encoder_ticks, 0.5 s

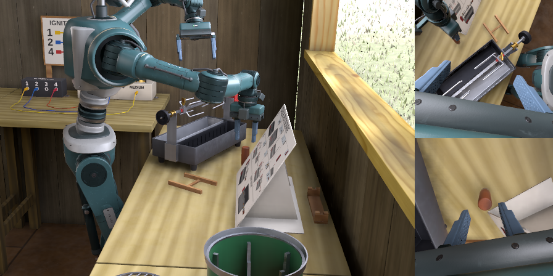R joints 76 41 -86 92 -100 85 1, 491 -197 121, -1 1 -100, 76 -65 -1, 50. L joints 125 29 -102 110 -49 59 152, 361 -23 382, -4 -47 -88, -98 18 -5, 110. Torso joints 493. Base. Camera -183 -1883 705, 29 91 -31, 96 -29 2
2912,2517,1066,3095,909,3012,2063,50,3472,2381,890,3300,1485,2721,3783,110,493,0,0,2048

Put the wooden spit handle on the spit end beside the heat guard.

2894,2510,1056,3084,888,2992,2059,50,3472,2381,890,3300,1485,2721,3783,110,493,0,0,2048
